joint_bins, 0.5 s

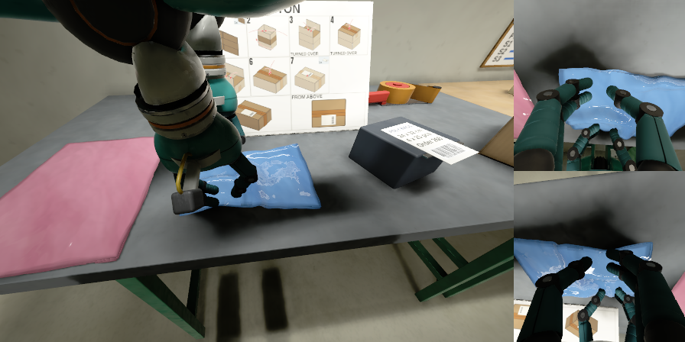R joints 92 23 -91 102 67 -82 13, 394 18 22, 24 -12 -96, 3 99 -12, 20, tips 0 -19 145, 12 17 146, -12 18 147. L joints 81 25 -70 69 79 -89 149, 495 32 19, -11 3 -99, 0 -100 -3, 20, tips 0 19 145, 12 -18 146, -12 -18 147. Torso joints 474. Base. Head -7 40. Camera 191 -11 235, 76 -9 -65, -12 -99 0

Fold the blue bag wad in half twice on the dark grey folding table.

122 127 142 92 171 130 78 46 128 128 128 128 129 129 128 128 128 128 128 128 128 128 128 128 43 128 128 128 128 127 129 128 128 128 128 128 128 128 128 128
